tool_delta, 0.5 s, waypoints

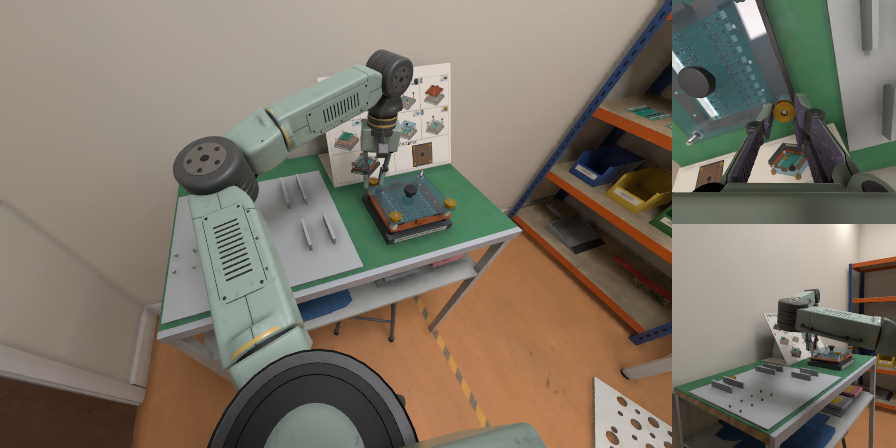R 99 408 528, 0 100 0, -100 0 5, 25. Base. Camera 503, 0 74 67, 100 0 0

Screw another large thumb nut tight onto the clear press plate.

R501501502500500572475
